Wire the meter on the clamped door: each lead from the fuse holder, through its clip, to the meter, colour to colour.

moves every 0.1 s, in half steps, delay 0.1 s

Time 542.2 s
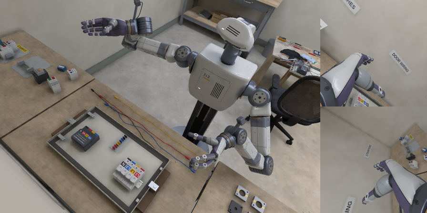C549 R448605433443489418418516555096t515488623i521606624m504606625r487607622l472604602e478664513 L550649331400498506506515599096t515512623i521394624m504394625r487393622l472396602e658713349

hold
R500496500 L500496500
R500486500e500486500 L500486500e500486500
R500472500e501470503 L500472500e500472500
R500458500e500458500 L500458500e500458500
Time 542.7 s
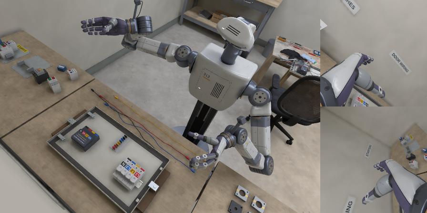C549 R447601432443489418418516555096t515488623i521606624m504606625r487607622l472604602e477661513 L550646331400498506506515599096t515512623i521394624m504394625r487393622l472396602e658710349

R502446501e495456489 L502448501e498450496
R500442500e493454486 L500442500e494448494
R500448500e497456491 L500448500e497452498
R499456497e500454500 L498456499e500456500
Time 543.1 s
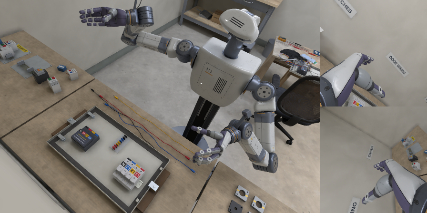C549 R447591433443489418418516555096t515488623i521606624m504606625r487607622l472604602e477652511 L550636331400498506506515599096t515512623i521394624m504394625r487393622l472396602e657700348

R500456500e502454501 L500456500e502456501
R502456501e501454503 L500456500e502456501
R500456500e501456503 L502456501e502456501
R500458500e501456503 L500458500e502456501
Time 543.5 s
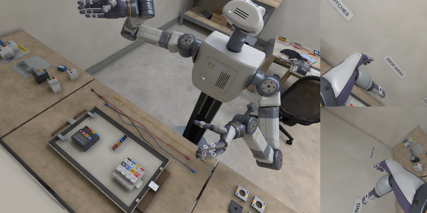C549 R447582433443489418418516555096t515488623i521606624m504606625r487607622l472604602e477643511 L550626332400498506506515599096t515512623i521394624m504394625r487393622l472396602e658691348

R500456500e500456500 L500456500e500456500
R500454500e499456497 L500454500e498454499
R500454500e498456499 L500456500e500456500
R500458500e501456503 L500458500e502458501
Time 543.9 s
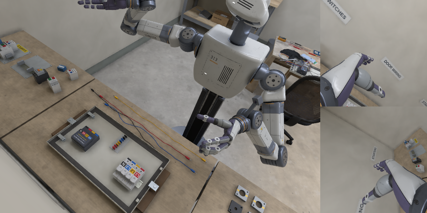C549 R447574433443489418418516555096t515488623i521606624m504606625r487607622l472604602e477635511 L550618332400498506506515599096t515512623i521394624m504394625r487393622l472396602e658683348

R500464500e505454511 L500464500e504460505
R500478500e508464517 L500478500e506472509
hold
hold
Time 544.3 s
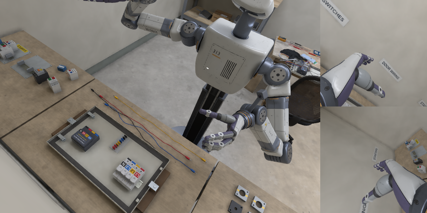C549 R448569433443489418418516555096t515488623i521606624m504606625r487607622l472604602e478627513 L550613332400498506506515599096t515512623i521394624m504394625r487393622l472396602e659677350

hold
hold
hold
hold
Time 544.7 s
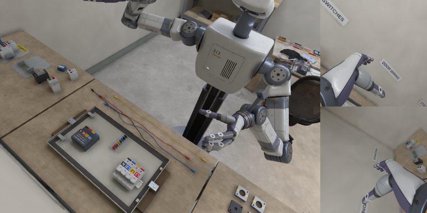C549 R447569432443489418418516555096t515488623i521606624m504606625r487607622l472604602e478628513 L550614331400498506506514599096t515512623i521394624m504394625r487393622l472396602e658677349

B500495500
B500483500
B500469500
B500455499
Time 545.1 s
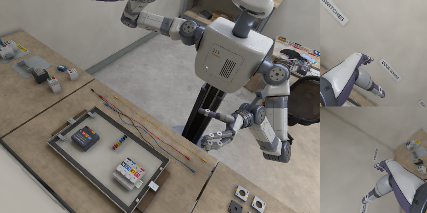C549 R444568435443489418418516555096t515488623i521606624m504606625r487607622l472604602e473628517 L547614334400497506506514599096t515512623i521394624m504394625r487393622l472396602e654677353

B501445499
B501437499
B500435499
B500435499
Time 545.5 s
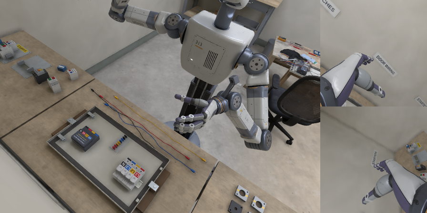C549 R422569451443489418418516555096t515488623i521606624m504606625r487607622l472604602e453628531 L525614349400498506506515599096t515512623i521394624m504394625r487393622l472396602e633677367

B501439500
B501447500
B501458499
B500470499
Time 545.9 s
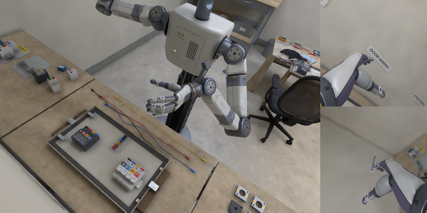C549 R401569466443489419418517555096t515488623i521606624m504606625r487607622l472604602e434628544 L503613364400498506506515599096t515512623i521394624m504394625r487393622l472396602e614677380

B500484500
hold
hold
hold
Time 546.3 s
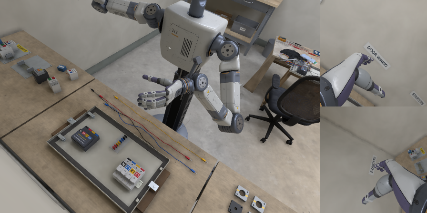C549 R401569466443489418418516555096t515488623i521606624m504606625r487607622l472604602e431628547 L503613364400498506506514599096t515512623i521394624m504394625r487393622l472396602e611677382

hold
hold
hold
R500500500
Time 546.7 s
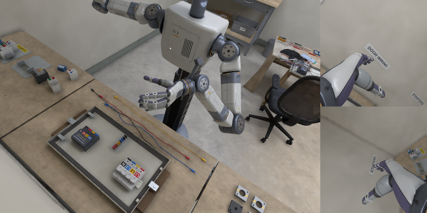C549 R400569466443489419418516555096t515488623i521606624m504606625r487607622l472604602e431628546 L503613365400498506506515599096t515512623i521394624m504394625r487393622l472396602e611677382

hold
hold
hold
hold
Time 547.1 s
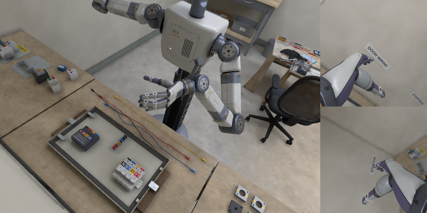C549 R401569466443489419418516555096t515488623i521606624m504606625r487607622l472604602e431628546 L503613364400498506506514599096t515512623i521394624m504394625r487393622l472396602e611677382

E510502
E534506
E561511
E578514
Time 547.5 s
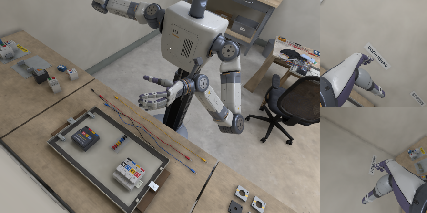C549 R401569466443489419418516555096t515488623i521606624m504606625r487607622l472604602e431628546 L503613365400498506506515599096t515512623i521394624m504394625r487393622l472396602e611677382

E572513
E548509
hold
hold
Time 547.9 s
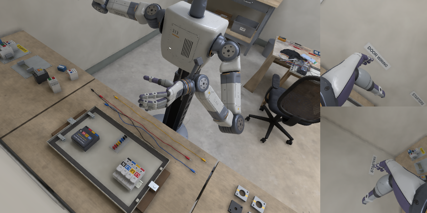C549 R401569466443489419418516555096t515488623i521606624m504606625r487607622l472604602e431628546 L503613365400498506506515599096t515512623i521394624m504394625r487393622l472396602e611677382

hold
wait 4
Li499500500m500510500r500504501
Li497500500m500534493r500524499l501512505
Li495500500m501555471r501557481l505543504
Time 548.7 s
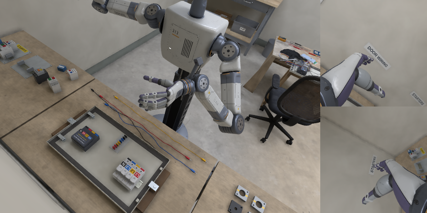C549 R401569466443489419418516555096t515488623i521606624m504606625r487607622l472604602e431628546 L503613365400498506506515599096t515512623i521394624m504401625r487396622l472396602e611677382

Li495500500m502548457r502559455l507562480
Lm502525462r502537451l505549456
Ll502520459
Lm500502493l500501478
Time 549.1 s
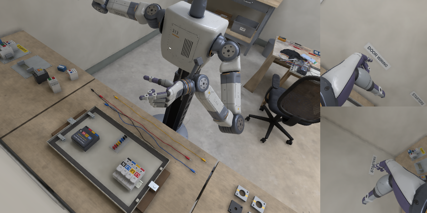C549 R401569466443489419418516555096t515488623i521606624m504606625r487607622l472604602e431628546 L503613365400498506506515599072t515512623i515395624m506456579r489461572l478462568e611677382

Lm500501495r501500498l501500495
Lr501500498l501500498
Ri499500500m500490500r500497501 Ll501500498
Ri497500500m500466493r500476499l501488505 Lr500500498
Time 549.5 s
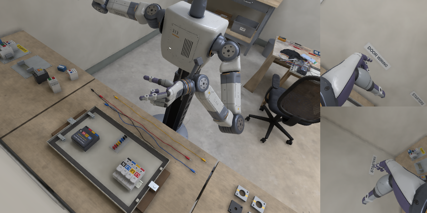C549 R401569466443489419418516555096t515488623i521606624m504604625r487606622l472604602e431628546 L503613365400498506506515599072t515512623i515395624m506457574r490461569l479461562e611677382

Ri495500500m501445471r501442481l504457504 Lr500500498l500500498
Ri495500500m502452457r502441455l507438480
Rm501474462r502464451l505451456
Rm501493480r501490469l503479458 Lr500499499
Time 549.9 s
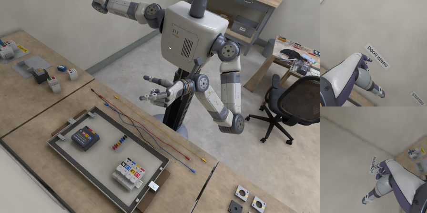C549 R401569466443489419418516555072t515488623i515605624m505545584r489541581l478540584e431628546 L503613365400498506506515599072t515512623i515395624m506457574r490461567l479461560e611677382

Rm501498493r501499489l500499476
Rm501500495l500501493
Rt500501501i500498501m500500496r500501495l501501497 Lt500499501i500502501
R502510499504498502500t500512501i500483499e504508509 L504506499498500497500t500488501i500517499
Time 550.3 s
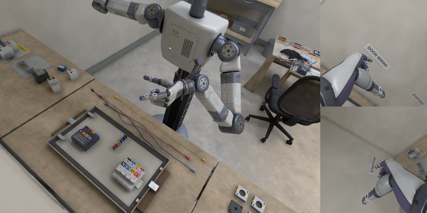C549 R401569466443489419418516555072t515488623i515605624m506544575r490540569l478539561e431628546 L503613365400498506506515599071t515512623i515395624m506457574r490460566l479461560e611677382

R506524495507492507500e512522516 L509514499495502494500
R511536492513488511500t500513501i500487495e511550505 L516522498490504490500t500487501i500513495
R515546489518486514500i501487483 L522528499488504487500i501513483
R516556488520484518500t500504497i501489485 L525534497486504483500t500496497i501511485
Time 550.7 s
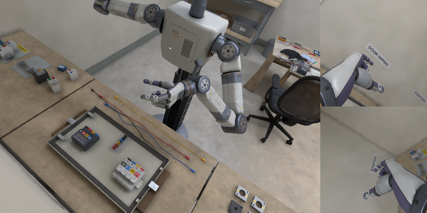C549 R402574465448492415415509551048t515502625i515586621m506544574r490540566l479539560e433637547 L505617364400503508508519598047t515498625i515414621m506457574r490460566l479461560e619674382

R517566486524482520500t500506493i501491490 L528538495484506482500t500494493i501509490
R518572484525480521500t500511485i501491498 L531542495483506480500t500489485i501509498
R521574485526478523500t500510484i501488500e552604504 L533544498480506480500t500490484i501512500
R524578485528476525500t501510489i502489500e563596516 L536546499479506478500t501490489i502511500
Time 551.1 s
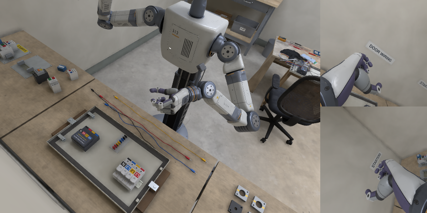C549 R406587462460500408409489540030t516513614i517571608m506544574r490540566l479539560e440659545 L511625364402517510515528595029t516487614i517429608m506457574r490460566l479461560e633668383

R526584484530474525500t501509495i501495500e571584527 L538550498480508475500t501491495i501505500
R524588482532474527500t501511499i500496500e576570534 L538552495478508474500t501490499i500504500
R525588480533474528500t501510500i500498500e574550545 L536554496478508474500t501490500i500502500
R525592477534472527500t501509500e571530555 L538556495477508475500t501491500
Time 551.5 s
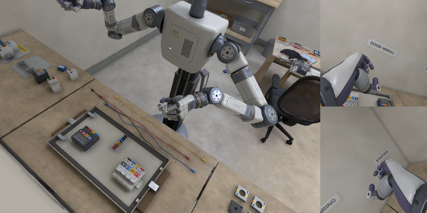C549 R412607458477516404408464516012t517526607i518562608m506543574r490540566l479539560e454674551 L519637363408537511526539588012t517474607i518438608m506457574r490460566l479461560e648656385

R528594477535472529500t500500499i501496498l500500499e563508563 L539558496476508473500t500500498i501504498r500500499l500500499
R528596477535470529500t501507496i502489494m500500498r500500497l500500498e555486569 L542560497475508472500t501493496i502511494m500500498r500500497l500499498
R528596477535470529500t500501500i499500500m500500501r500499500l500499500e539466571 L540560498475508472500t501499500i500499500m500499500r499500500l500499500
R527594476535470529500t500502501i499504502m500500501r500500501l500500501e524448567 L540558498477508472500t500498501i499496502r500500501l500500501
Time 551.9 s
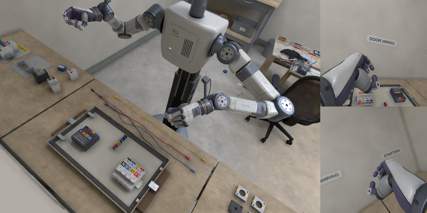C549 R418624454489533406415448491002t517532605i519555605m506543573r490540565l479539558e465672564 L526648362415553509537547580003t517468605i519445605m506457573r490460565l479461559e659643388

R528596475537470530500e507434561 L539560496477508472500t500500501m500500501
R528594475534470530500e492424550 L539558496476508473500t500500501
R528594475535472529500e476416539 L539560496476508473500
R530592473535472529500 L539558499477508472500
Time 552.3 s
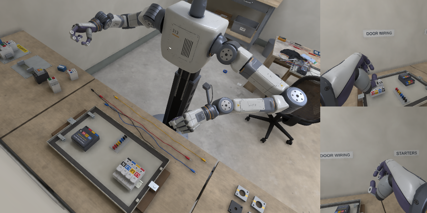C549 R424646449499556417434438458005t517532607i518561608m506543574r490540566l478539560e465658574 L536662361429570502552551568005t518468607i518439608m506457574r490460566l478461560e664633391

R530590473534472527500 L538556498477508472500
R530590476532472527500 L536554499478508474500
R528586477530474525500 L535552497478506476500
R526580478530476525500 L533552498478506476500
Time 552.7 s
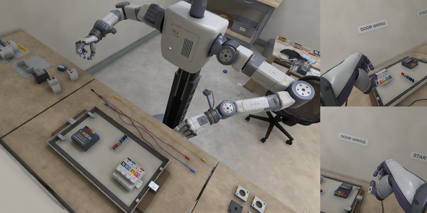C549 R430662445501571430453439437005t517532607i518561608m506543574r490540566l478539560e456645574 L542671361441580495563550559005t518468607i518439608m506457574r490460566l478461560e666625392

R524574478529478523500 L532548499481506477500
R524570478528478522500 L529544499482506478500
R523566481524480520500 L528542497484506482500
R520562483521482519500 L526540498486506483500
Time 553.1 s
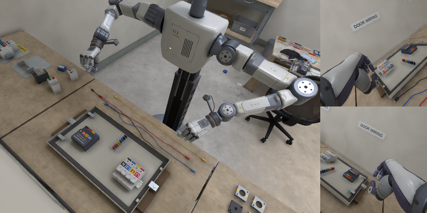C549 R435677442499584445474447419005t517532607i518561608m506543574r490540566l478539560e447637568 L549681360453587486573548549005t518468607i518439608m506457574r490460566l478461560e666623392

R518554484519484516500 L523534501487504485500
R515544487517486513500 L518528502488504487500
R510526493511492509500 L510516500
L504506499498500497500
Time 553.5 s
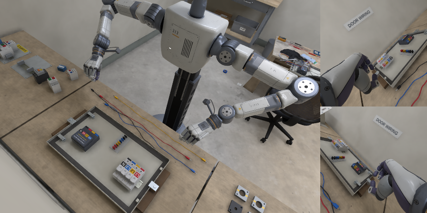C549 R438688439494590456488456411005t517532607i518561608m506543574r490540566l478539560e440634561 L554688360461590479579544543005t518468607i518439608m506457574r490460566l478461560e666622392

hold
hold
R501502502500502500500 L503502500500500497500
R509514506508508504500 L514516499497492490500
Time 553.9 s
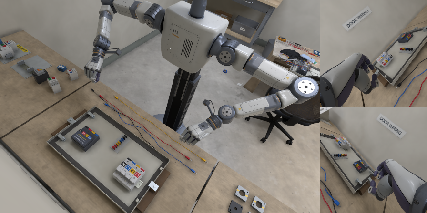C549 R438688439494590457488456411005t517532607i518561608m506543574r490540566l478539560e441634561 L554688360462590479579543543005t518468607i518439608m506457574r490460566l478461560e666622392

R522532514518516512500e514552502 L530532501495484479500
R536552523530528521500e524594492 L553554501490472465500
R547568530539536526500 L570570501488466452500
R556578533544542530500 L583584502486460446500
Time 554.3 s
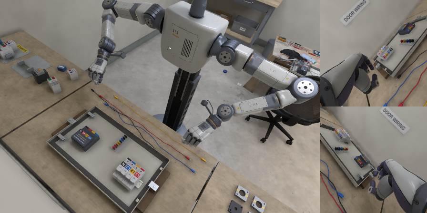C549 R443698444477594476477470407005t517532607i518561608m506543574r490540566l478539560e445651560 L564698359486594469579530554005t518468607i518439608m506457574r490460566l478461560e666626393

R560586536548544532500 L587590501485458442500
R563592536549546534500 L590594499485456442500
R564598540551546533500 L590596499486458443500
R559588537543540528500 L580584499488464452500
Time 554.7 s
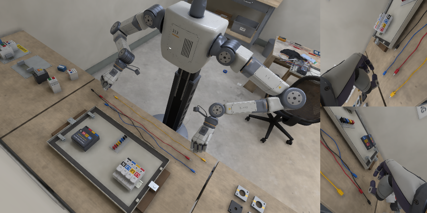C549 R453713452458590510457489411005t517532607i518561608m506543574r490540566l478539560e462684546 L581713359526589463569509571005t518468607i518439608m506457574r490460566l478461560e664646396

R544568530532528521500 L560564498491474464500e481568514
R526542518519516513500 L536538499495484479500
R510520510512508506500 L514516499496494491500
hold
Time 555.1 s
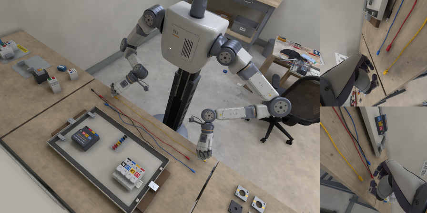C549 R461724458450580534442499418005t517532607i518561608m506543574r490540566l478539560e472693539 L592724359550579465558500581005t518468607i518439608m506457574r490460566l479461560e661656398

hold
hold
R498526501500502500500 L502526496500502500500
R496552501500504500500 L505550494500504500500
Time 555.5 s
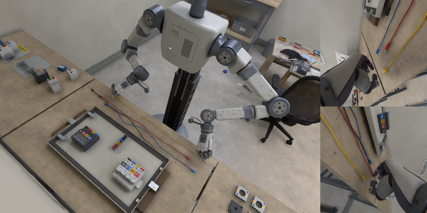C549 R461724458450579536442500419005t517532607i518561608m506543574r490540566l478539560e473694539 L593724359550579464558500581005t518468607i518439608m506457574r490460566l479461560e661656398

R496560501e506500505 L505558496
R497546500e502498503 L503546498
R500530500e500498503 L500532500
R500520500 L500520500
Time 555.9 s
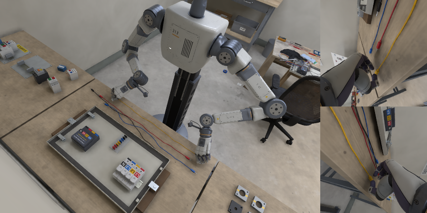C549 R460735458451579537440500420005t517532607i518561608m506543574r490540566l478539560e474694539 L593735358550579463560500580005t517468606i518439608m506457574r490460566l479461560e660661400

R500510500
Rt501500500
hold
L498508501
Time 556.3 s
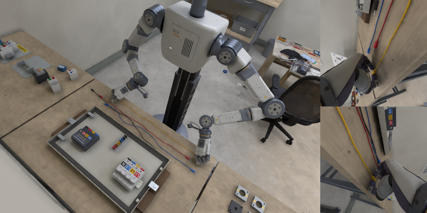C549 R460735458451579536440499420005t517533606i518561607m506543574r490540566l478539560e474694539 L593735358549579463560501580005t517468606i518439607m506457574r490460566l479461560e660661400

hold
R500504500 L498506501i500499501
R500500500i500501502 L498500501
R500496500t501504501i500496501 L498496501t501495501i500504501
Lt501495500
Rt500504500i501495500 Li500505500
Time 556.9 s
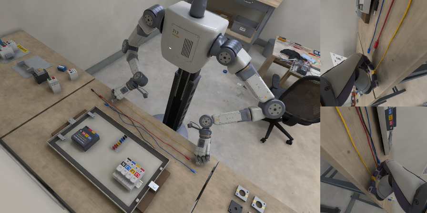C549 R460735458451579537440500420002t518534607i518560608m506543574r490540566l478539560e474694540 L593735359549579463560500580002t517466607i518440608m506457574r490460566l479461560e660661400

Ri501494500 Li501506500
Rt500501498i501496498r500500499 Lt500499498i501505497r500500499l500500499
Rt501511493i502488492m500500497r500500497l501500498 Lt501489492i503512491m500500498r500500497l501500498
Rt503520486i504482485 Lt503480486i505518485m500500497l501500497
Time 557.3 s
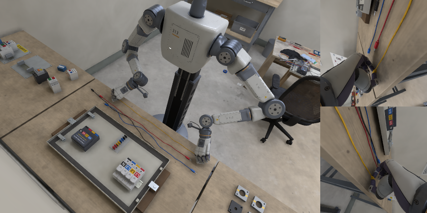C549 R460735458451579537440500420000t518536606i519556608m506543574r490540566l478539560e474694540 L593735359549579463560500580000t518464606i519444608m506457574r490460566l478461559e660661400

Rt503520486i503481485m500500497r500500497l501500497 Lt503478485i505520485m500500497r500500497
Rt502516490i502485489m500500497r500500497 Lt503476484i505521484m500500497r500500497l501500497
Rt502512493i502488492m500500497r500500497l501500497 Lm500500497r500500497
Rt502509495i501491494m500500497r500500497 Li505522484m500500497r500500497l500500498
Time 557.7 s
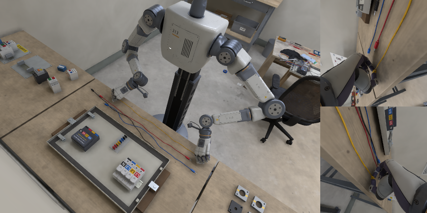C549 R460735458451579537440500420000t517536606i519556608m506543569r490540562l479539556e474694540 L593735359549579463560500580000t518463606i519444608m506457569r491460561l479461555e660661400

Rm500500497r500500497l500500498 Li505522483m500500497r500500497l500500498
Rm500500497r500501497l500500498
Rt501507496i502493496r500500498 Lm500500497r499499498l500499498
Rt500502499i500498499m500500501r500500501l501500500
